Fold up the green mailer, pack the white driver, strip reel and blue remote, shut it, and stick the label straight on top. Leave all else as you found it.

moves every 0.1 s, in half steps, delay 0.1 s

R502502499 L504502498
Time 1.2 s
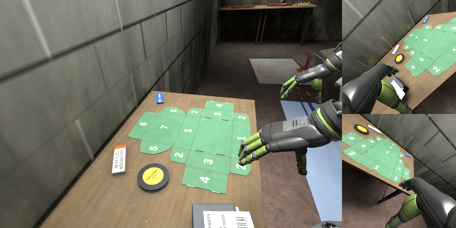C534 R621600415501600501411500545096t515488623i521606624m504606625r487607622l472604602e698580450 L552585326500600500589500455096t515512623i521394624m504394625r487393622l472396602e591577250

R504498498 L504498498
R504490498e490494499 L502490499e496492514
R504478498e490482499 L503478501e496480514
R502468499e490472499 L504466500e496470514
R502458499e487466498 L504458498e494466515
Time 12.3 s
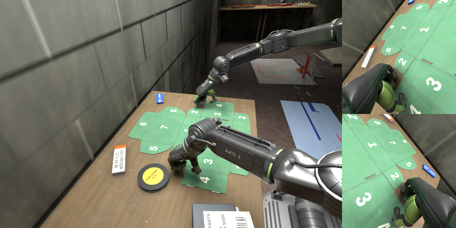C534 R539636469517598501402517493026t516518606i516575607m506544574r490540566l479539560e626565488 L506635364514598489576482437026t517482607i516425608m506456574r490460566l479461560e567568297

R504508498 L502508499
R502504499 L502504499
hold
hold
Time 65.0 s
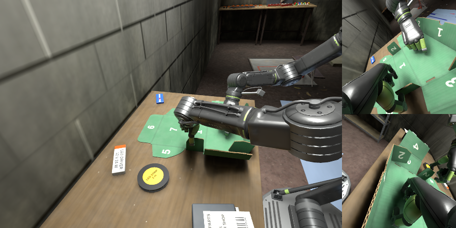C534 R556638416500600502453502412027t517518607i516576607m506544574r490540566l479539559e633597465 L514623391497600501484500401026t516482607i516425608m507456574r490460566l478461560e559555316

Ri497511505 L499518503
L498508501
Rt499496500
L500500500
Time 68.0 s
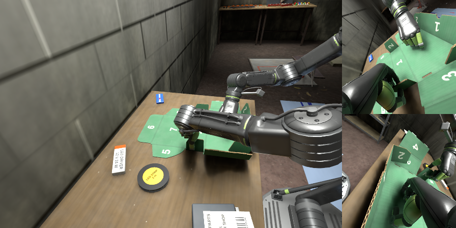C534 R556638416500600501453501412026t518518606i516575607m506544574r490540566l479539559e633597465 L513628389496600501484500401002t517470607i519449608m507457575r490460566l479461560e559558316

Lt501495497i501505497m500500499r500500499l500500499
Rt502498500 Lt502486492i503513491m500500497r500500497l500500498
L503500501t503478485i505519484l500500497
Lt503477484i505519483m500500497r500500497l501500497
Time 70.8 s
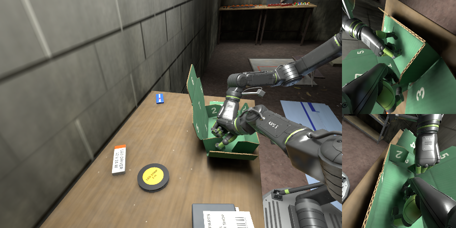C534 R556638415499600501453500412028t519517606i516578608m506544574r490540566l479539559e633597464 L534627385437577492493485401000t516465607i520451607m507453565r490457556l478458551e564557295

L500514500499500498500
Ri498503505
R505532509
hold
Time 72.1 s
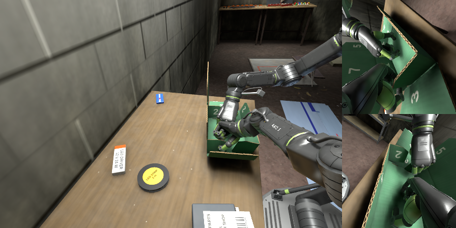C534 R556638415499600501452500412028t518517606i516576608m506544574r490540566l479539559e633597464 L536629384438578490498486401000t517465607i520451607m507454564r490457556l478458551e564559295

hold
hold
Rt500500501
hold
Ri499500504 L502506499
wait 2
R508488511506502494500 L501506497498500496500
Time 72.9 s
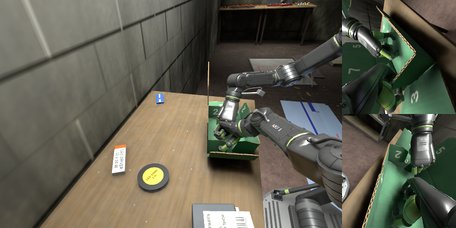C534 R556638415499600501453500412028t518517607i516576608m506544574r490540566l479539559e633597464 L537629384437577489499485401000t517465607i520451607m507454564r490457556l478458551e564559295

R509444513506504494500 L501504497497500495500
R507414512502512499500t499501500i500498500 L501502497
R511408517500524500500t498501499i500499497 L501502497498498496500
R518418524498538501500i501499496
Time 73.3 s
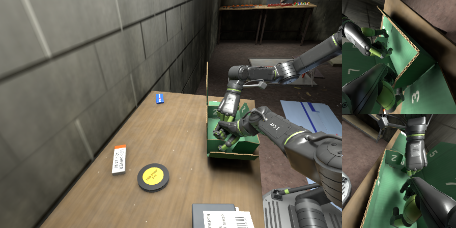C534 R557628417501600502448503414028t518517607i516576612m506544574r490540566l479539559e632595468 L536629384439578489498484401000t517465607i520451606m507454564r490457556l478458551e564558295

R520426532496548502500 L503502496499500498500
R521438534496552502500
R519450531497554504500 Lt503475482m500500499
R517464527497556504500
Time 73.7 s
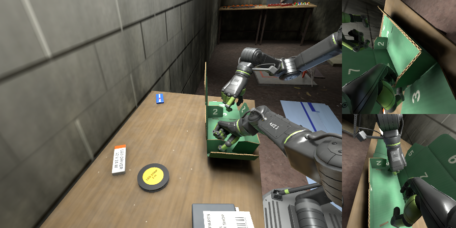C534 R561612424500600500423500437026t516518606i516575608m506544574r490540566l479539559e638594473 L536629384440579489498484401000t517465607i520451606m507454564r490457556l478458551e564558295

R515478524497556506500
R513488525498554508500
R512494523498554508500e523524480
R509496520497552506500e518524474
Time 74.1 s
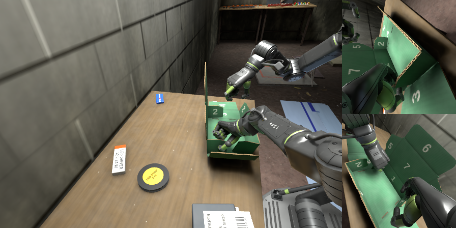C534 R564607430495600499404495474026t516518606i516575608m506544574r490540566l479539559e644596474 L536629384440579489498484401000t517465607i520451607m507454564r490457556l478458551e564558295

R509496516498544505500
R508496510500530504500
R505498504501516502500
hold
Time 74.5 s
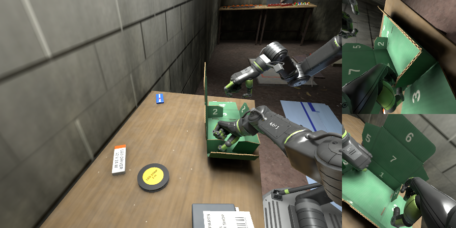C534 R565606433490599500401490507026t516518606i516575608m506544574r490540566l479539559e647601469 L536629384440579489498484401000t517465607i520451606m507454563r490457556l478458551e564557295

hold
R502500499500500500500
hold
hold
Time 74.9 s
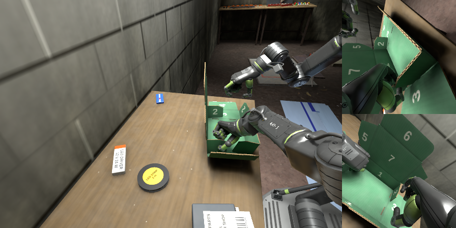C534 R565606434490599501401490509026t516518606i516575608m506544574r490540566l479539559e647601469 L536629384440579489498484401000t517465607i520451606m507454563r490457556l478458551e564557295

Rt501497505i499507504m500501505r500500501
Rt501483513i500525507m498512524r499502515l501499505
Rt501466512i502543503m497546540r497523541l499507530
Rt499454499i504543496m498577530r496564545l494541545
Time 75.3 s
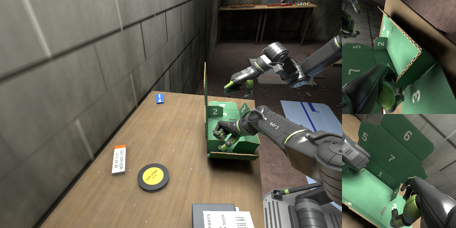C534 R565606434490599501401490509045t517509616i516590614m506548589r490540575l479538562e647601469 L536629384440579489498484401000t517465607i520451606m507454563r490457556l478458551e564557295

Rt498461488i505528493m500575509r496588522l489578525
Rt496478488i504515494r500570499l491579496
Rt499492493i502506497l494549481
Rt500498497m500505498r502510494l500517486 Lt502475482i505521481m500501499
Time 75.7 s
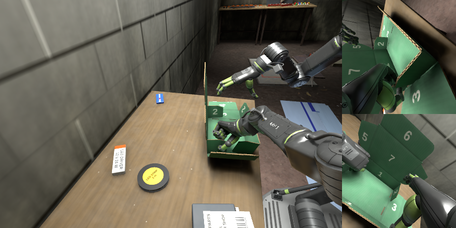C534 R565606434490599501401490509096t514465608i521628608m504628609r486626608l469616593e647601469 L536629384440579489498484401000t517465607i520451606m507454563r490457556l478458551e564557295

R502500499t501503502i500495504m500496504r501496504l503498502
R499510503t500504503m500496504r500495504
R497522504501502502500t500504504i500496504m500495505r500495505
R497528504t500504504i500496504m500495504r500496503
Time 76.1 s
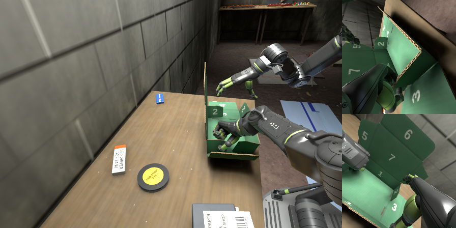C534 R565608434489599501401489509096t515467610i521625611m504626612r488625609l471619590e647601469 L536629384440579488498484401000t516465607i520451606m507454563r490457556l478458551e564557295

R498530505499502503500
R497528506499502503500t500503502
R496526505501504502500t500504502i500496502m500498501
R497526504t500501500i500499500m499500500
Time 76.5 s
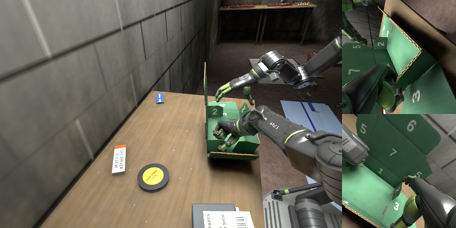C534 R564614435488599501401488511096t515471613i521622614m504622615r488622612l471618591e652603468 L536629384440579488498484401000t516465607i520451606m507454563r490457556l478458551e564557295

R499522503t500503502i500497502m500498501
R499514503t500499500i500501500m500501500
R499508503499500503500
hold
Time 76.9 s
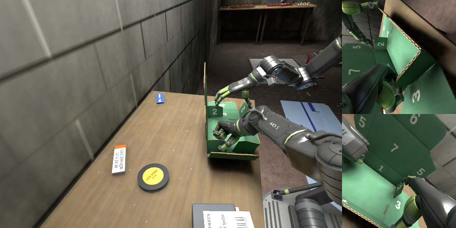C534 R563619436488599502401488512096t515472614i521620615m504621616r488622612l471618591e654603468 L536629384440579488498484401000t516465607i520451606m507454563r490457556l478458551e564557296

Rt500500499i500501499
hold
hold
hold
R502498499t501500500
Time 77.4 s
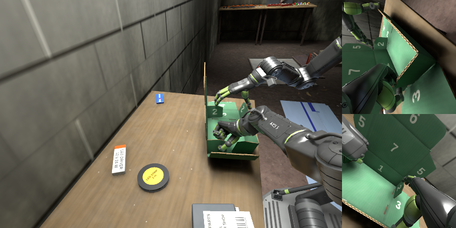C534 R563619436487599501402487512096t514472614i521621614m504622616r488622612l471618591e655604468 L536629384440579488499484401000t516465607i520451606m507454563r490457556l478458551e564557295

R504496498
R505496497
hold
hold
hold
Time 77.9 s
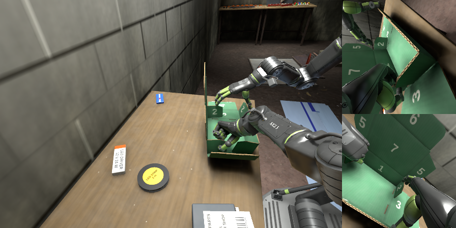C534 R564619436487599501402487512096t515472614i521621614m504622616r488622612l471618591e655604468 L536629384440579488499484401000t516465607i520451606m507454563r490457556l478458551e564557295

R500504500
R501508502
R503512501
R500512500
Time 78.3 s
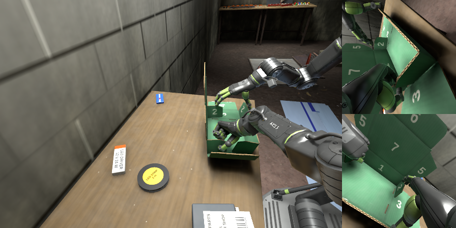C534 R564620436487599501402487512096t515472614i521621614m504622616r488622612l471618591e656604468 L536629384440579488499484401000t516465607i520451606m507454563r490457556l478458551e564557296

R500512500
R502512499
Rm500499500
L502504499
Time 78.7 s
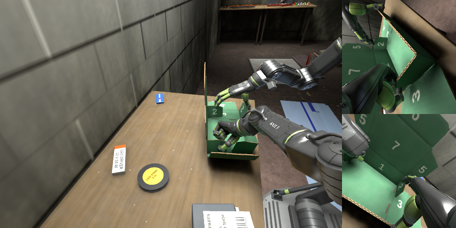C534 R564622436486599502402485512096t515472614i521621614m504624614r488622612l471618591e657604467 L536629384440579488499484401000t516465607i520451607m507454563r490457556l478458551e564557296

Rm500497501
Rt501499500m500496502
Rt503498500
Rt506505505
Rt507516509 Lt501475482i505521480
R502508499t508528512
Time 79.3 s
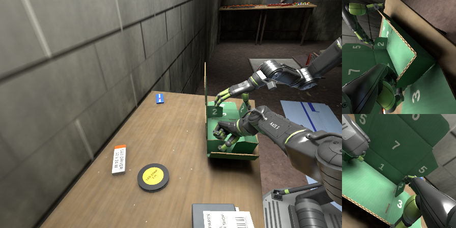C534 R564622436486599502402486512096t516471614i521621614m504624614r488622612l471618591e657604467 L536629384440579488499484401000t516465607i520451606m507454563r490457556l478458551e564558296

Rt508535510
Rt507533506
R502506499500500496500t505521502
Rt504503500
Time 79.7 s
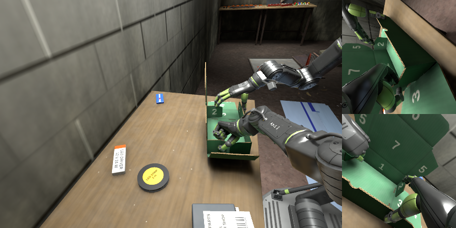C534 R564622436485599502402485512096t524498626i521621614m504625614r488622612l471618591e657604467 L536629384440579488499484401000t516465607i520451607m507454563r490457556l478458551e564558296

Rt502482496
hold
Rt510484495
Rt507492497
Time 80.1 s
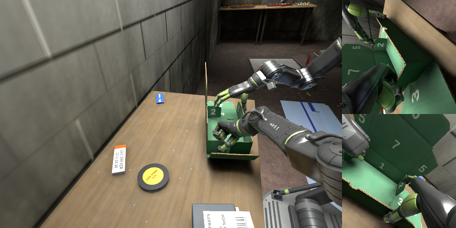C534 R563622436486599502402485512096t527494624i521621614m504625614r488622612l471618591e657604467 L536629384440579488499484401000t516465607i520451607m507454563r490457556l478458551e564558296

Rt501497499
Rt495499500
Rt494500501
Rt497492498
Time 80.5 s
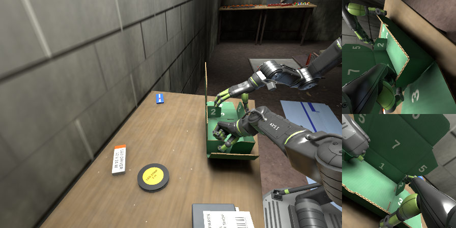C534 R563622436486599502402485512096t531486622i521621614m504625614r488622612l471618591e657604467 L536629384440579488499484401000t516465607i520451607m507454563r490457556l478458551e564558295

Rt500503501
Rt500514503
Rt498514504
Rt494510502
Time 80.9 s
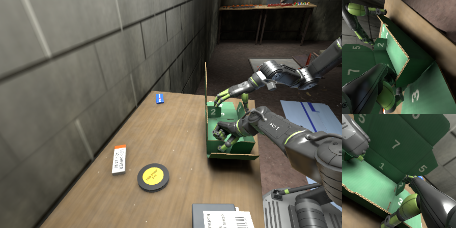C534 R563622436486599502402485512096t529487622i521621614m504625614r488622612l471618591e657604467 L536629384440579488499484401000t516465607i520451607m507454563r490457556l478458551e564558295

Rt499500499
Rt504496498
Rt504493498
Rt504493499
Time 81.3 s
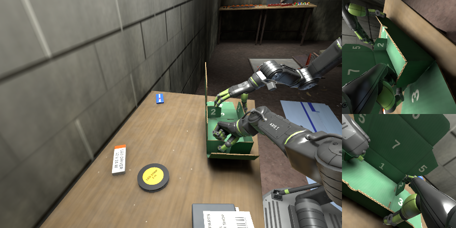C534 R564622436486599502402485512096t527493623i521621614m504625614r488622612l471618591e657604467 L536629384440579488499484401000t516465607i520451607m507454563r490457556l478458551e564558295

Rt504495499
Rt497499500
Rt494503501
Rt494506502
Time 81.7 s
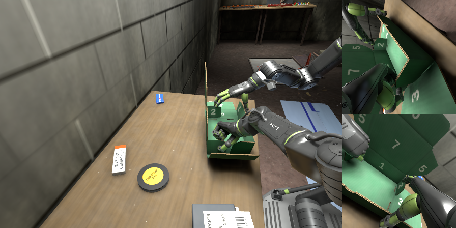C534 R563622436486599502402485512096t531487622i521621614m504625614r488622612l471618591e657604467 L536629384440579488499484401000t516465607i520451607m507454563r490457556l478458551e564558295

Rt494504501 Lt500481488i504517486
Rt503498499 Lt499493496i501507496
Rt504496499 L504500500t500501500i500499500m500500501
L503498501t500503500i499497501m500499500
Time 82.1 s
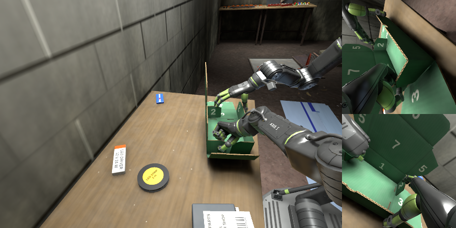C534 R564622436486599502402486512096t524490623i521621614m504625614r488622612l471618591e657604467 L536629384440579488499484401000t516466608i520452607m507454563r490457556l478458551e564558295

Rt500500501 Lt500505500i499495501m500499500
Rt497504501 L503496501t499515498i497480500m500502504r500502504l500502504
Rt495508502 L504494500t498520500i497477500m500501505r500501504l500501503
Rt494507501 L510486501t500512500i498480500m500502507r500502507l501502506
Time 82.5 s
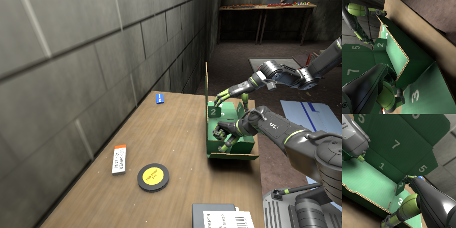C534 R563622436486599502402485512096t527487623i521621614m504624614r488622612l471618591e657604467 L536629384440579488499484401008t516472608i519445608m507454564r490458556l478458551e564557296

Rt499504500 L516474505t501502499i499490500m500500506l500501502
Rt504498499 L521458505m500501505r500500504l500500502
Rt504494499 L524444503502500499500m500501503r500500502l500500502
R500502500t504495499 L524434494506502490500m500501502r500500502
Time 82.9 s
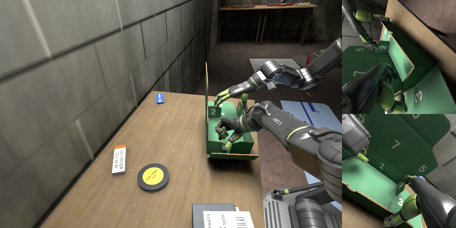C534 R564622436486599502402485512096t525492623i521621614m504625614r488622612l471618591e657604467 L539624384440579488498484401027t516483607i517425608m507456572r490459563l478460556e563555295

Rt504496499 L520432482511504483500
R497500499t505498499 L515438469517506473500r500500502l500500502
R497500499t505499499 L513450457521508463500
Rt505500499 L508460457523508462500
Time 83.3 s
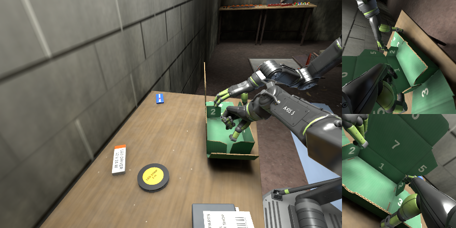C534 R563622436486599502402485512096t530486622i521621614m504624614r488622612l471618591e656604467 L544611381450587496494492400026t516482606i516425608m507457574r490459565l478460558e566546286

Rt504500499 L506468460522508465500l501501501
L504470461522506465500e537492450
Rt502500500 L505470459522506465500e540520453
Rt502500500 L507474458522508465500e538532461
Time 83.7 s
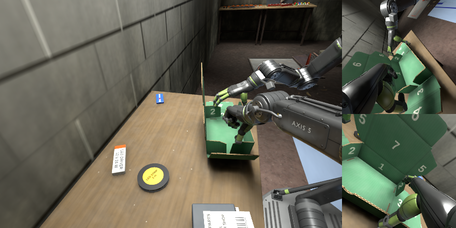C534 R562622436486599502402486512096t535485620i521621614m504624614r488622612l471618591e656604467 L546603372476596514489511401026t516482606i516425608m507457574r490459566l479461560e574540272

Rt503500500 L506478449521508468500
Rt501500500 L503486435519508472500
Rt498501501 L500502420513506482500
Rt494501501 L495514412509502491500
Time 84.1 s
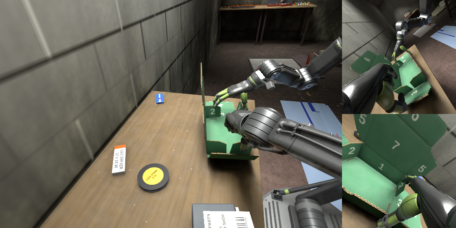C534 R562622436486599502402486512096t538484620i521621614m504624614r488622612l471618591e656604467 L547599361500596529488529405026t516482606i516425608m507457574r490459566l479461560e583545264

L495522412505500497500
Rt497501501 L494522419
Rt501501500 L494516439502500499500
Rt502501500 L498508467
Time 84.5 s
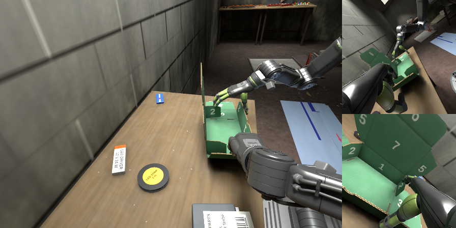C534 R562622436486599502402486512096t532485621i521621614m504624614r488622612l471618591e656604467 L546603342504594534489534407026t516482606i516425608m507457574r490459566l479461560e592546256

L500502488
Rt500499500 L501500497
Rt496495499
Rt493496500
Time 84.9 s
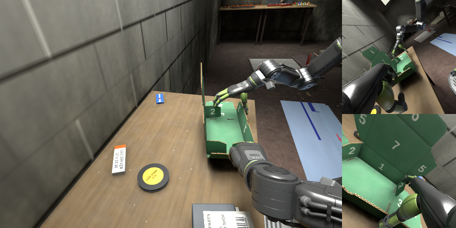C534 R562622436486599502402486512096t534485621i521621614m504624614r488622612l471618591e656604467 L545605337504594534489535407026t516482606i516425608m507457574r490459566l479461560e593546255

Rt494499500
hold
Rt497503501 L504496503
L505496504
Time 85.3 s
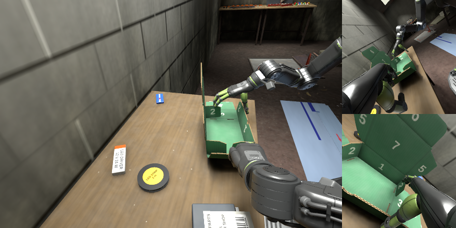C534 R562622436486599502402486512096t528481620i521621614m504624614r488622612l471618591e656604467 L545605337504594534489534407026t516482606i516425608m507457574r490459566l479461560e593546255

hold
hold
Rt500501500m499496502
Rt501501500 Lt500501502i500498503m499500502
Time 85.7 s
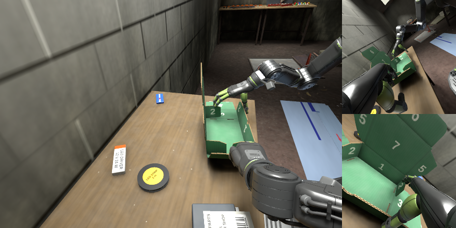C534 R562622436486599502402486512096t526483621i521621614m504624614r488622612l471618591e656604467 L545604337504594534489534407026t516482606i516425608m507457574r490459566l479461560e593546255

Lt501506510i500491512m499498516
Lt502516517i503479517m498485537
Lt499525515i504474513m499453547
Lt499523507i506481504m501441534
